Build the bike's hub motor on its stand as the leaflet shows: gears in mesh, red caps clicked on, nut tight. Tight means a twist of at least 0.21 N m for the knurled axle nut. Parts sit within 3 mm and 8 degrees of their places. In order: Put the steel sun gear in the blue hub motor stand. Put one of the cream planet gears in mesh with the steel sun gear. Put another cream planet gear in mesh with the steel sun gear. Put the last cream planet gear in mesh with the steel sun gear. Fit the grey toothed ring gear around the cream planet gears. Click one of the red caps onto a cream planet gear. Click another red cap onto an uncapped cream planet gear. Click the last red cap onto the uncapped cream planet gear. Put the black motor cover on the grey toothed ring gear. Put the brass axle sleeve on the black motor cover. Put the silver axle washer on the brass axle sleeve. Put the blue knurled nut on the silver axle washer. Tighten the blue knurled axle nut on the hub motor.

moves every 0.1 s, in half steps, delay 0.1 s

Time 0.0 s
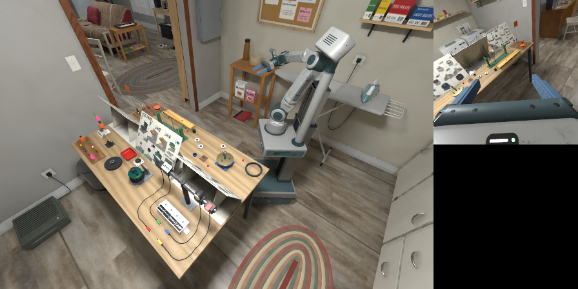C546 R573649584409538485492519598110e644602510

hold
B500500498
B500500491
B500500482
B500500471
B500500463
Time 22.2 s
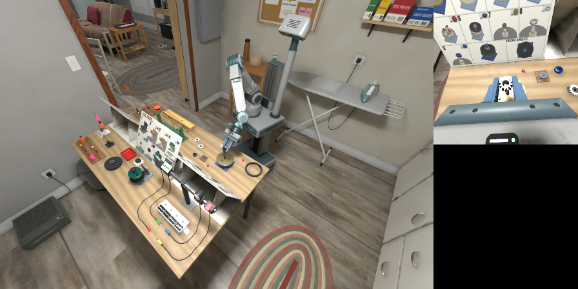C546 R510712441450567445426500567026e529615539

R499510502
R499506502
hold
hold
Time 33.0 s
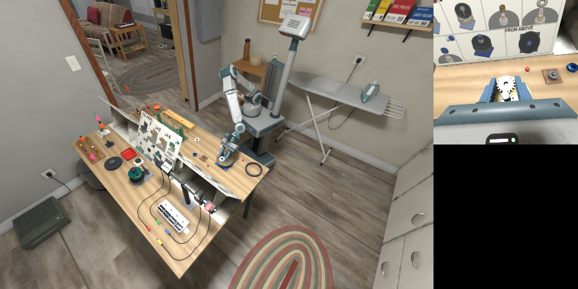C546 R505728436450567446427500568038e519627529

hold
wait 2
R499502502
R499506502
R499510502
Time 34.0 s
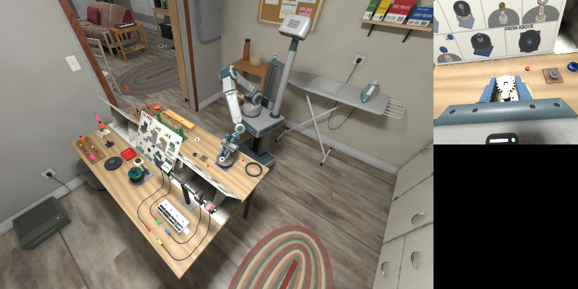C546 R505729436450567446427500568038e518628529

R498512499
R498512499
R498510499
R498508499
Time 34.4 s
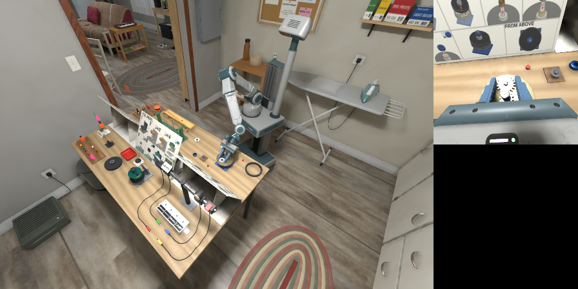C546 R505731436449567446427500568038e517630528

hold
R498500499
hold
hold
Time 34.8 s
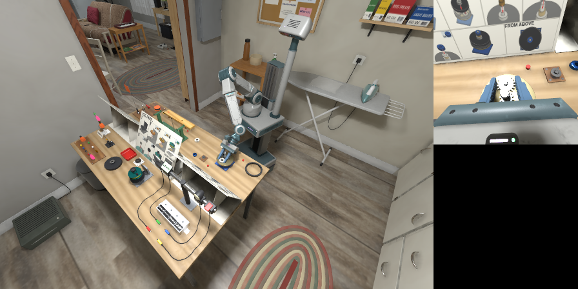C546 R505731436449567445427500568038e517630528

hold
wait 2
R498500499500500500514
R498502499500500500507
hold
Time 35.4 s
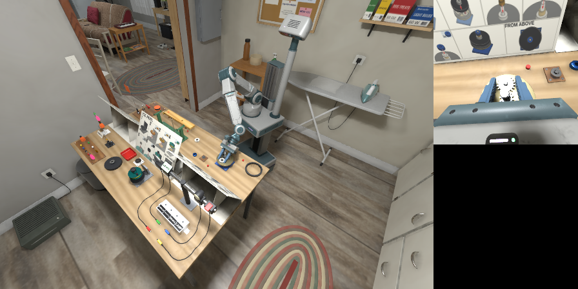C546 R505731436449567446426500568039e517630528

hold
R502494501
R507478508
R515460517
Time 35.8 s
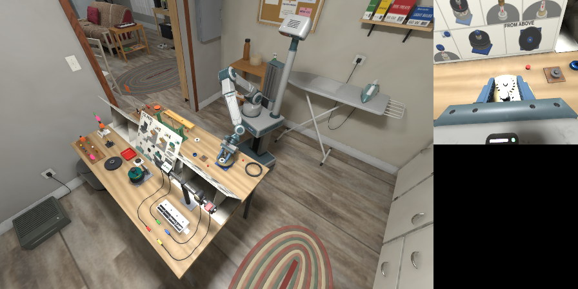C546 R505731436449567446427500568045e517630528

R523442526
R524432531500500500511
R520428536
R509436545500502500500
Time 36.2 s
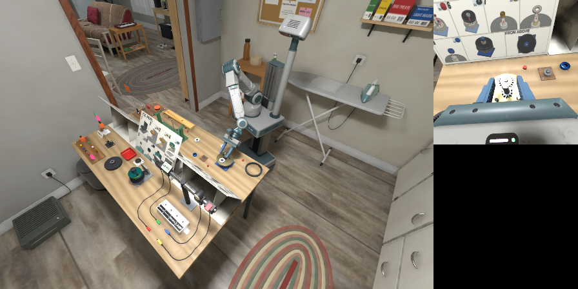C546 R509720441449567445427500568045e524620535

R475460562500508500500
R439484579500514500500
R421498586501516498500
R420502587501518498500
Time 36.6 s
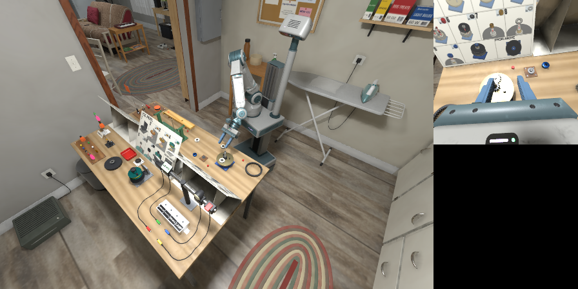C546 R505711454447567448430500572056e533610547

R419502589500518500500
R419502589502518501500
R420506587502518501500e494496541
R421516586500518500500
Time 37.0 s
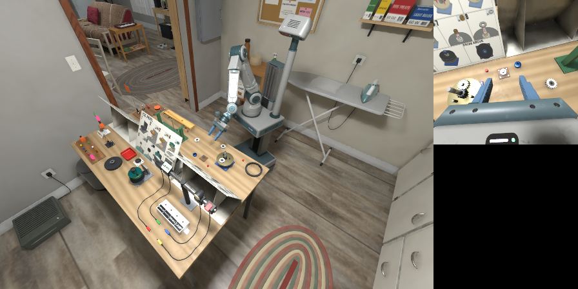C546 R487711473441567456440500580056e535607557

R424534582500518500500
R428552576500518500500
R440572565500518500500
R449582556500518500500
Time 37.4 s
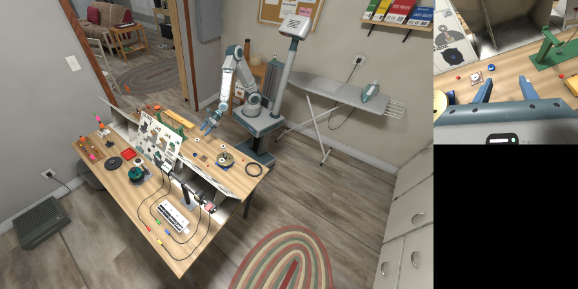C546 R471718490435567464451500587056e527610564

R464570540500514500500
R476550527500510500500
R489524514
R496508505
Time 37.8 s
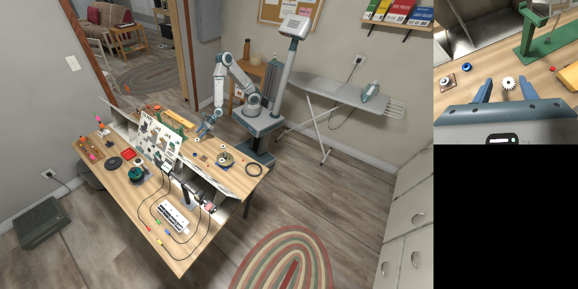C546 R463732500432567471460500592056e512620566

hold
hold
R496512499500508500500
R491526495500516500500
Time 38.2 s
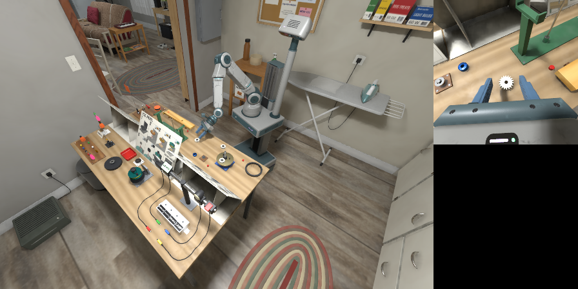C546 R462733500432567471462500592056e511621566

R486536492500518500500
R486536495500516500500
R488532496500510500500
R491528495
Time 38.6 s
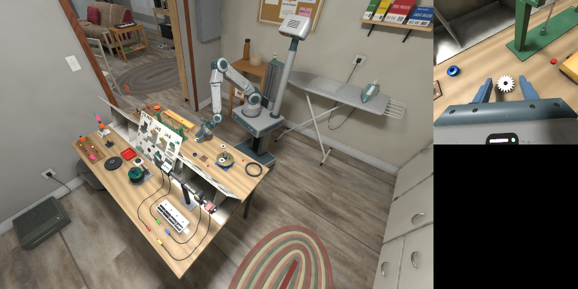C546 R460741499429567480473500596056e505627560

R494516498
hold
hold
R502500501500500500460
R500500500500500500460
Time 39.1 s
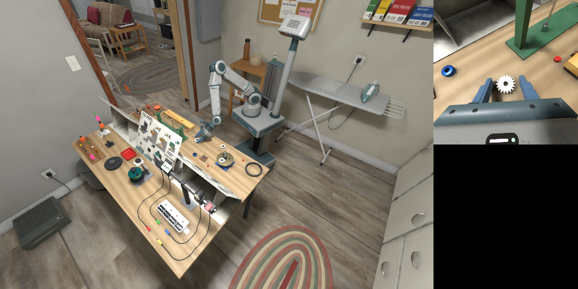C546 R459744499429567480473500596056e502631559

R500500500500500500460
R500500500500500500490
R500500500500500500490
R500498500500500500490
hold
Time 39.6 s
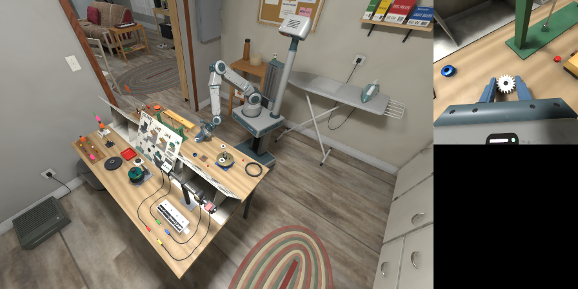C546 R459744499429567480473500596038e502631559

hold
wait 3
R500480500
R503456500
R512434491500502500500
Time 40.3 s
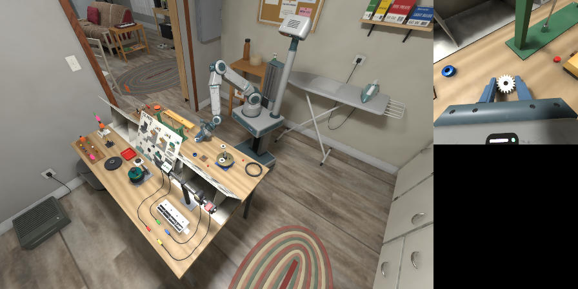C546 R459742499429567480473500596038e503630559

R521420483
R535414471500506500500
R549416462500508500500
R560424452503508500500e564458479
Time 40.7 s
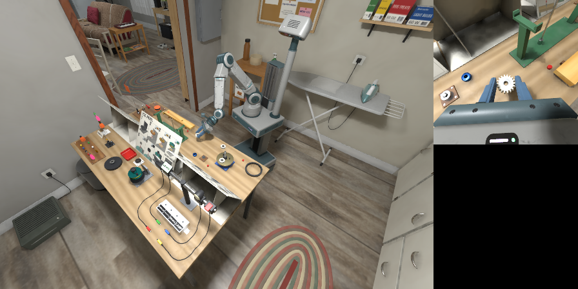C546 R463726495428567482476501597038e517617559

R564436446501508498500e551472476
R571454441500510500500e537486468
R577470436500510500500e523500457
R580484433500508500500e509508449
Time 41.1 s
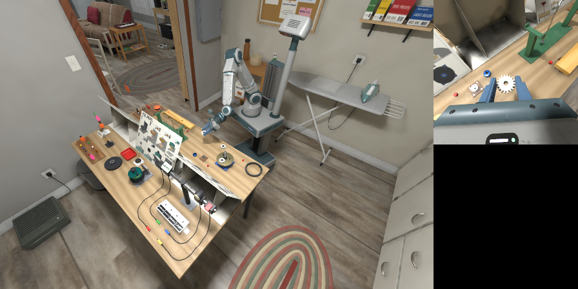C546 R477712484427567487482500598038e529611553

R581494434500508500500e501516440
R583500432500510500500e499524433
R584500431500510500500e501530430
R583504432500508500500e504532427
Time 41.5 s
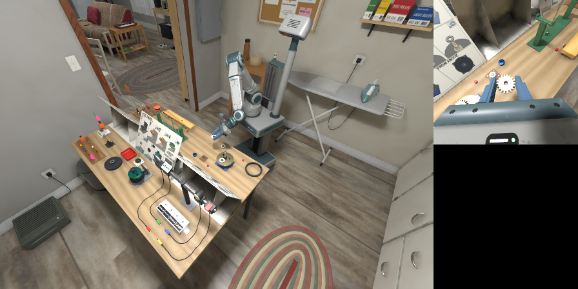C546 R494710469426567492489500599038e530614541

R581508434500508500500e507536422
R581516434500508500500e511542417
R580526433500508500500
R575538439500510500500
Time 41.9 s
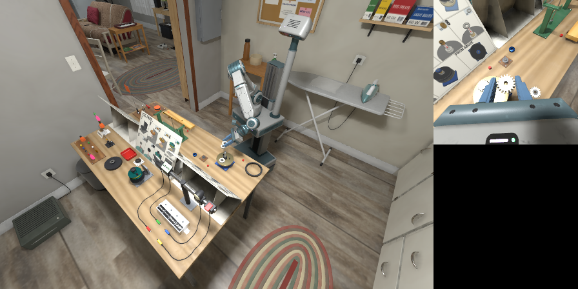C546 R512712455426567496495500600038e531621524

R568546444500508500500
R553542458500506500500
R535530471500504500500
R517514485
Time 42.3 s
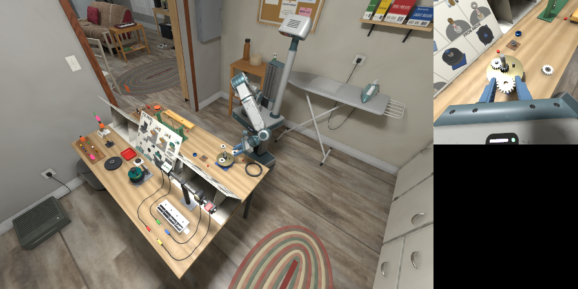C546 R525720444426567501501500600038e536633508

R505504496
hold
hold
R484500501
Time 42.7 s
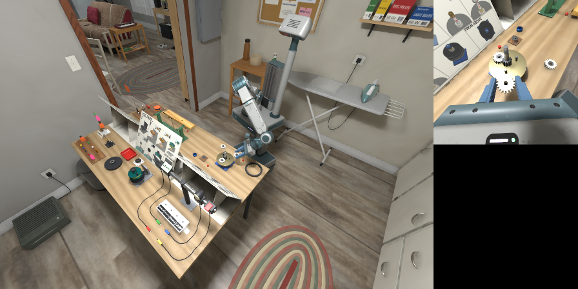C546 R529722441426567502502500600038e538635505

R469500501498500499500
R453500502
R450500502e472502516
R460504502
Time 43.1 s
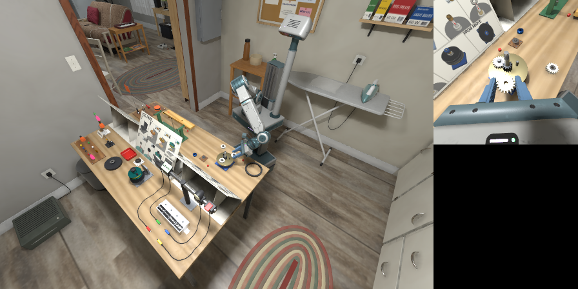C546 R523723441426567501502500600038e535635507

R476508502
R490506500
R497502500
hold
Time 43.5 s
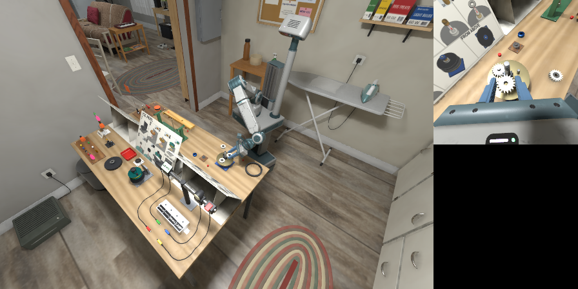C546 R517724441426567501502500600038e532636508

hold
R500500500
R500504500
R500508500
R500510500
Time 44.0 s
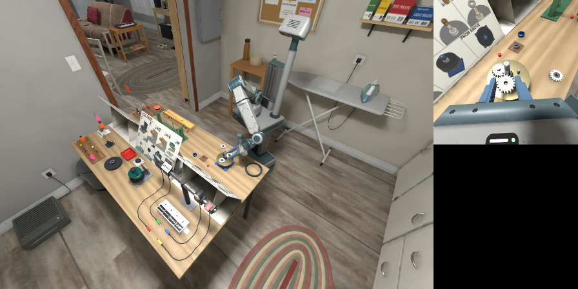C546 R517724441426567501502501600038e532636508

R500510500
R502510501
R500512500
R500510500
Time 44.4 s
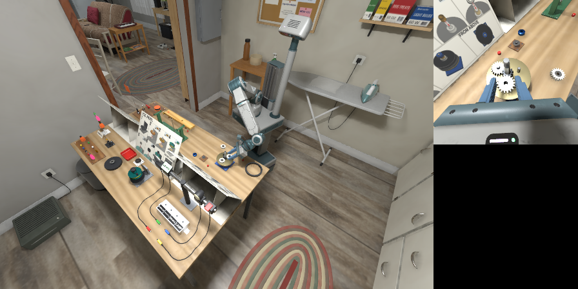C546 R517726441426567501502501600038e532637507

R500510500
R500510500
R500512500
R500512500
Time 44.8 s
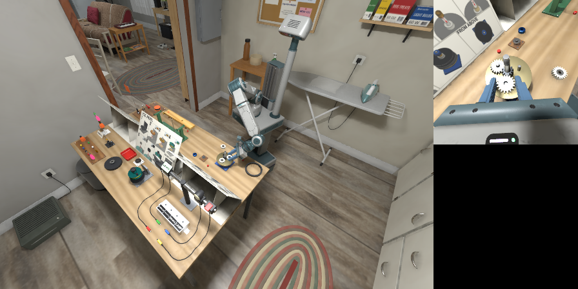C546 R517729441426567501502500600038e531638506

R500510500
R500510500
R500510500
hold
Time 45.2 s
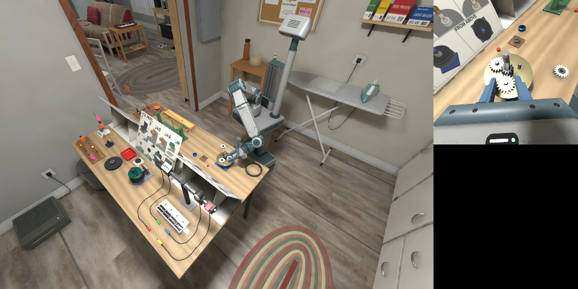C546 R517731441426567501502501600038e531640505

hold
R500500500
hold
hold
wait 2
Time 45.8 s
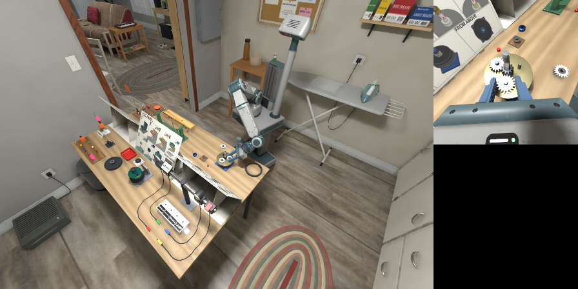C546 R517731441426567501502501600038e531639505

hold
R500502500501500498514
R500502500501500498507
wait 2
R504488501
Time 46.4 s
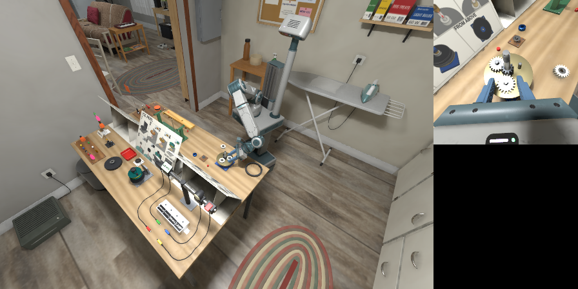C546 R517731441426568502502500600045e531640505

R514470501
R518458516500496500511
R511458544500490500500
R498466572498484499500
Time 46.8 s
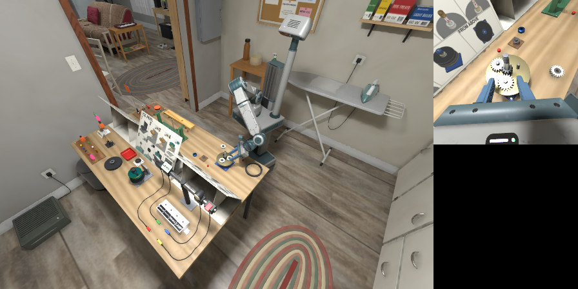C546 R520726442426568501501500600054e533636507

R487482591500478497500
R480498601501472498500e490436591
R478506604501472498500e493444591
R478520600501474498500
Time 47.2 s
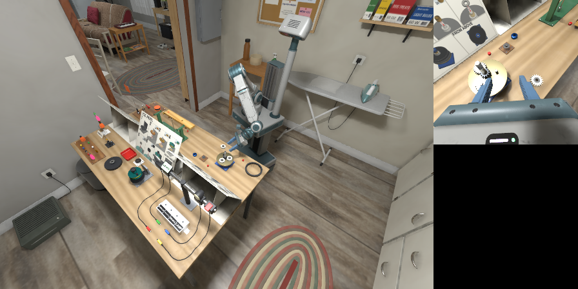C546 R518722460428568489485500599056e531621524

R480538591501474498500
R485548572501476498500
R490546548501482498500
R495532526501490498500
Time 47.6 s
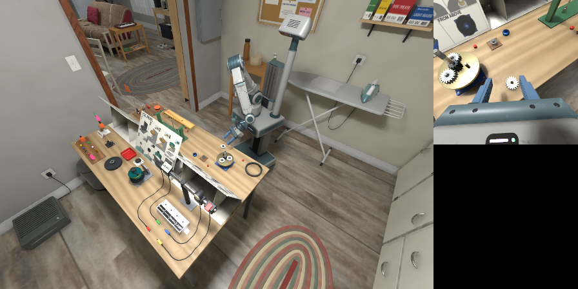C546 R514729480432569475466500594056e530615537

R497514510
R500504503
hold
hold
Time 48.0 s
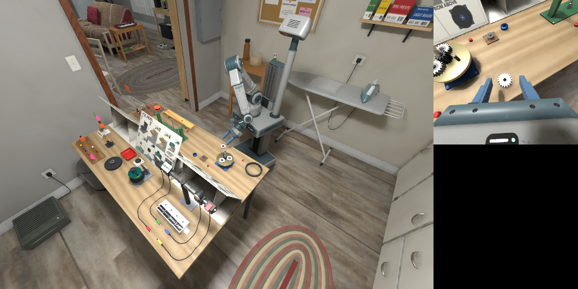C546 R513733483434570473462500592056e527617537

R491514495500492500500
R483528489499486502500
R481536485499486502500
R483536487499488502500
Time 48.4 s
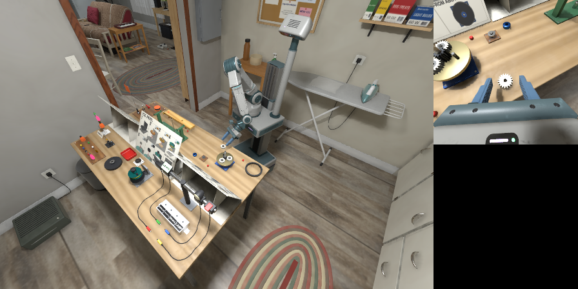C546 R512736482435570469457500590056e524619536

R487532490
R491526495
R497514498
R498504499
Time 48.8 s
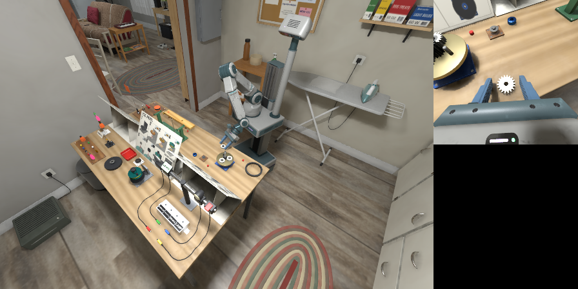C546 R509743480437569466452500588056e517626533

hold
R500500500500500500460
R500500500500500500460
R500500500500500500460
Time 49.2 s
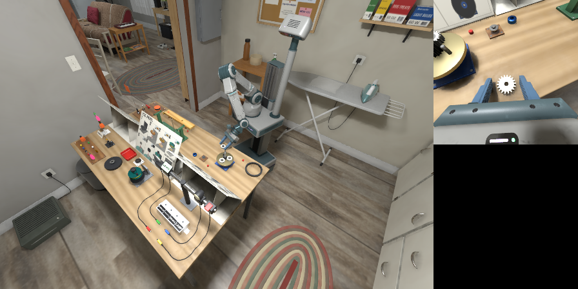C546 R508744480436569466452500588056e517627533

R500500500500500500490
R500500500500500500490
R500500500500500500490
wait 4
R500476500
R498454499498498499500e526458538
R499444492500490500500e533452549
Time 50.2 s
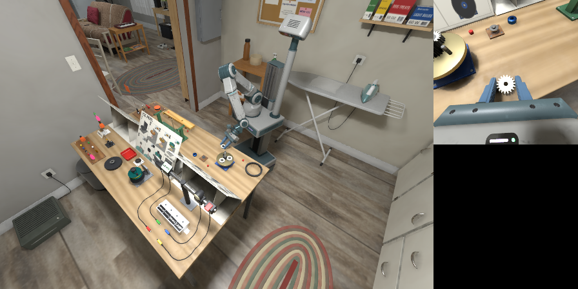C546 R508744480436569466452500588038e518625534

R496450482500482500500e532456547
R496462476500472500500
R497474478500464500500
R499482479500460500500
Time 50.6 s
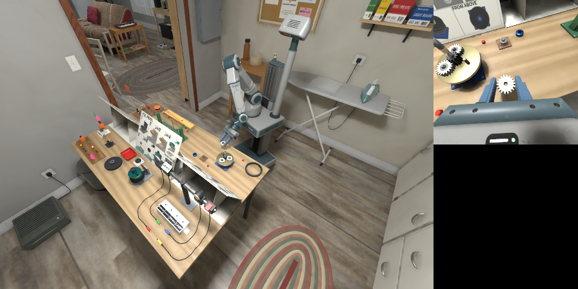C546 R508732476441569458442500581038e525616544

R500486477498460499500
R498486476498460499500
R498486476499460502500
R498486476499458502500
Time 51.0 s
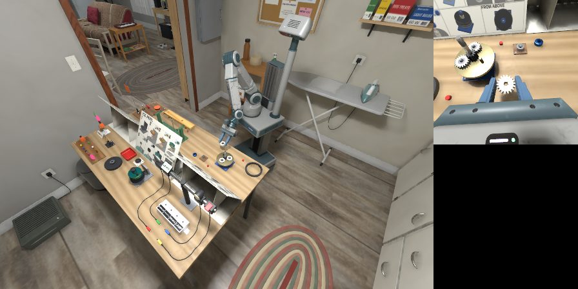C546 R508729472457570443421500561038e524614552

R500488477498460499500
R500488477498460499500
R500488477500460500500
R497486478499460502500
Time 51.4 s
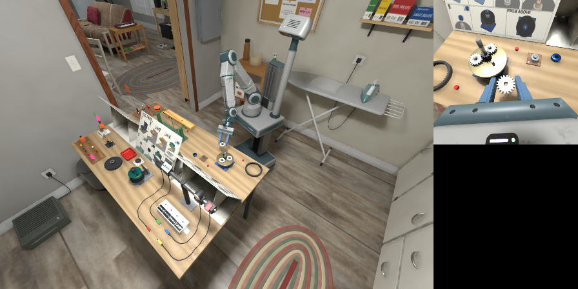C546 R508726467473569433408500538038e518616560

R499486479497460500500
R500486480498460499500
R499488482500462500500
R499490484500470500500
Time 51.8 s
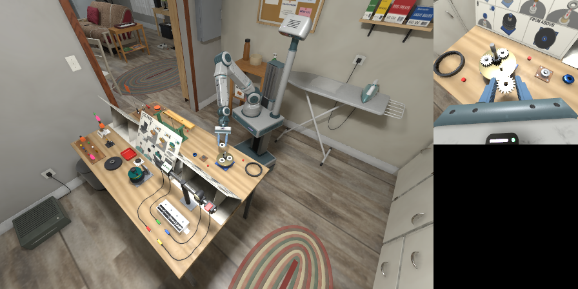C546 R508724463494569428400500509038e510622568

R500492490498478499500
R501496496
hold
hold
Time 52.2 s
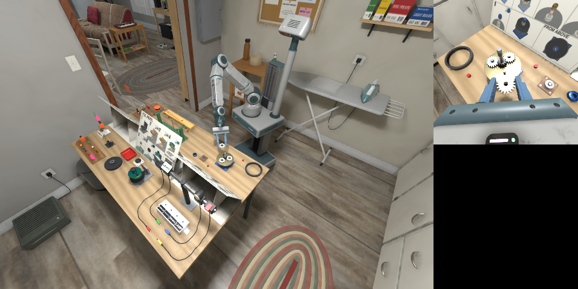C546 R508722460509569428401501488038e505626571

R503500482
R507502465499500502500
R511506450500498503500
R512508449
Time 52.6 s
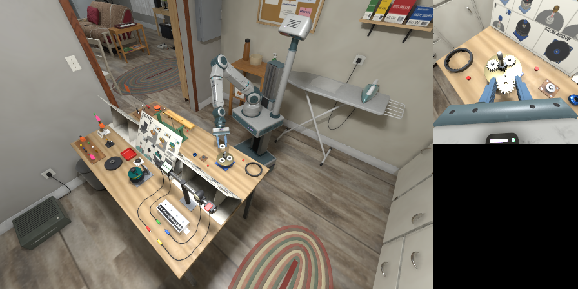C546 R508722457509569428401500488038e505627567

R508510463
R503514482
R501510496
hold
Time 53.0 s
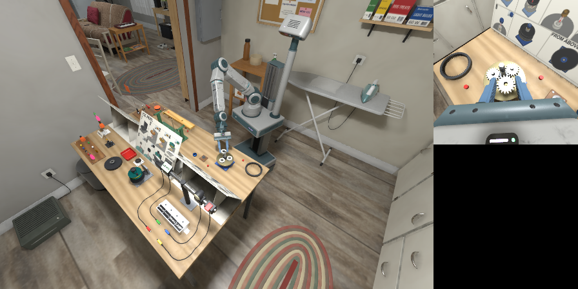C546 R510724448509569428401499487038e505628558

hold
hold
hold
R500504503
R500508503
